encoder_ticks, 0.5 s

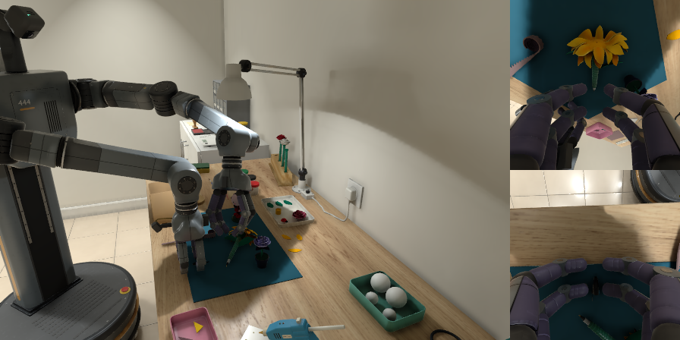R joints 90 14 -110 63 99 -73 -87, 765 -57 6, -1 0 -100, -70 71 0, 22, tips 22 -20 156, 22 20 156, -22 20 156, -22 -20 156. L joints 92 16 -115 38 -51 62 19, 842 42 92, 16 -35 -92, 98 13 12, 27, tips 22 23 176, 22 -23 176, -22 -24 176, -22 23 176. Torso joints 547. Camera 1266 -674 599, -41 84 -36, 90 44 1
3068,2204,802,2760,3176,1220,1058,22,22,-20,156,22,20,156,-22,20,156,-22,-20,156,3092,2234,742,2485,1465,2752,2265,27,22,23,176,22,-23,176,-22,-24,176,-22,23,176,547

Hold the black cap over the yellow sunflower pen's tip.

3055,2198,801,2747,3170,1227,1055,22,22,-21,155,22,21,156,-22,21,156,-22,-21,156,3091,2232,742,2482,1466,2753,2264,28,22,23,176,22,-24,176,-22,-23,176,-22,24,176,547
